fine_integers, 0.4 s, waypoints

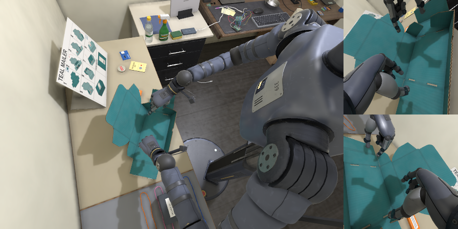R 450 -3 953, 17 11 -98, 51 84 19, 57, tips 15 -2 125, 15 96 126, 6 44 75, -10 40 66, -22 39 60. L 406 179 915, 16 -1 -99, -78 62 -13, 19, tips 16 -23 125, 16 -70 128, 6 -44 72, -10 -40 64, -21 -39 58. Base. Camera 313 380 1747, 6 -44 -90, -92 -38 12
44993,-293,95304,8221,28794,2330,5664,1479,-196,12483,1487,9581,12562,622,4356,7474,-978,4015,6611,-2153,3917,5953,40600,17882,91486,-13117,26956,-1145,1906,1594,-2278,12513,1619,-7009,12791,622,-4358,7171,-995,-3976,6383,-2117,-3895,5758,0,0,0

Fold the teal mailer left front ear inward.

44490,1279,90851,4672,29082,956,6673,1491,-1017,12381,1482,10353,12454,622,4364,7416,-982,4023,6673,-2086,3918,5979,36922,20225,91975,-18946,23396,-1761,4723,1525,-720,12511,1527,-8929,12642,621,-4348,7431,-995,-3974,6628,-2066,-3892,5938,-5,0,0
